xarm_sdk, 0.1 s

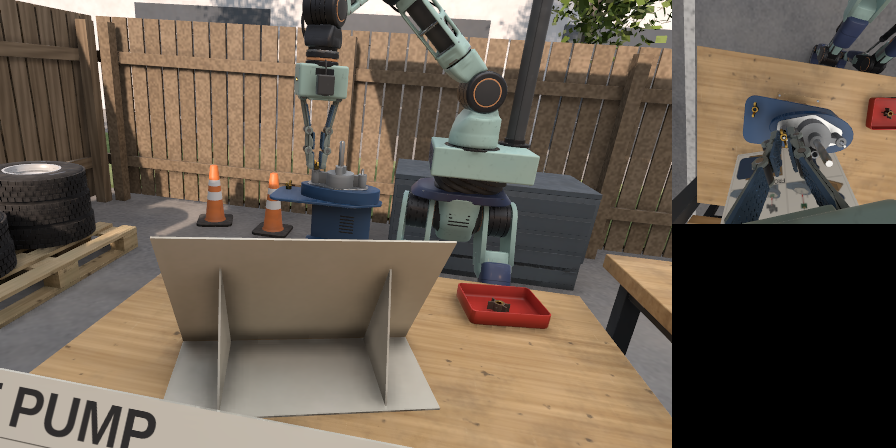R 417 -359 315, 0 0 -100, -40 92 -1, 12. Base. Camera 1276 -177 479, -93 -14 -33, -17 98 7
arm.set_servo_cartesian([417.4, -358.6, 314.6, -179.7, 0.0, -156.3])
arm.set_gripper_position(72)
base.move(0.0, 0.0, 0.0)

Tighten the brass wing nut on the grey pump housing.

arm.set_servo_cartesian([417.4, -358.6, 314.1, -180.1, 0.3, -186.4])
arm.set_gripper_position(0)
base.move(0.2, -0.1, 0.0)
